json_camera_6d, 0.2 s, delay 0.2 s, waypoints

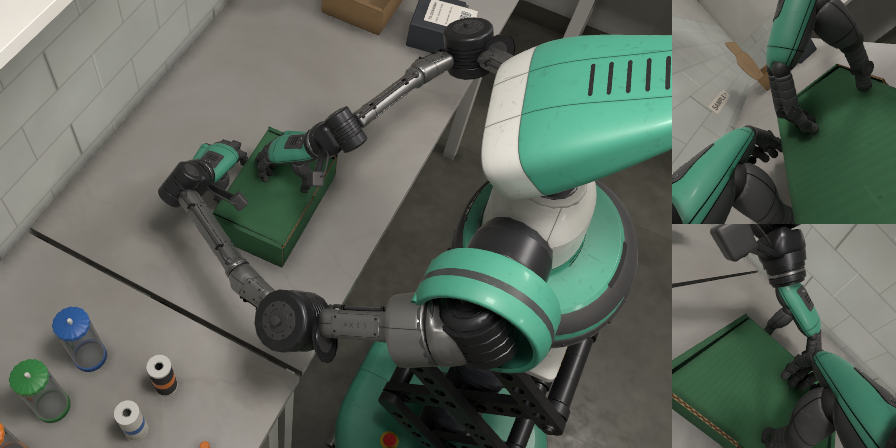R -99 -84 1483, -7 52 85, -94 -31 11, 63, tips 15 8 125, 21 88 125, 4 84 125, -12 86 122, -28 88 109. L -212 -88 1516, 2 34 94, -38 87 -31, 79, tips 15 0 125, 21 -95 126, 4 -94 125, -12 -94 122, -27 -95 107. Base. Camera 1321, 6 -52 -85
{"right": {"position": [-0.099, -0.084, 1.483], "rotation": [-0.325, 0.798, -0.508, -0.943, -0.312, 0.114], "gripper": 0.063, "thumb": [0.015, 0.008, 0.125], "index": [0.021, 0.088, 0.125], "middle": [0.004, 0.084, 0.125], "ring": [-0.012, 0.086, 0.122], "little": [-0.028, 0.088, 0.109]}, "left": {"position": [-0.212, -0.088, 1.516], "rotation": [0.923, 0.357, -0.144, -0.384, 0.871, -0.305], "gripper": 0.079, "thumb": [0.015, 0.000, 0.125], "index": [0.021, -0.095, 0.126], "middle": [0.004, -0.094, 0.125], "ring": [-0.012, -0.094, 0.122], "little": [-0.027, -0.095, 0.107]}, "base": [0.000, 0.000, 0.000]}

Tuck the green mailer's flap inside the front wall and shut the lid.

{"right": {"position": [-0.099, -0.080, 1.488], "rotation": [-0.324, 0.798, -0.508, -0.944, -0.310, 0.115], "gripper": 0.065, "thumb": [0.015, 0.005, 0.124], "index": [0.021, 0.084, 0.125], "middle": [0.004, 0.086, 0.126], "ring": [-0.012, 0.085, 0.122], "little": [-0.028, 0.088, 0.109]}, "left": {"position": [-0.212, -0.088, 1.517], "rotation": [0.923, 0.356, -0.144, -0.384, 0.872, -0.305], "gripper": 0.080, "thumb": [0.015, 0.001, 0.125], "index": [0.021, -0.094, 0.126], "middle": [0.004, -0.094, 0.125], "ring": [-0.012, -0.094, 0.122], "little": [-0.027, -0.096, 0.107]}, "base": [0.000, 0.000, 0.000]}
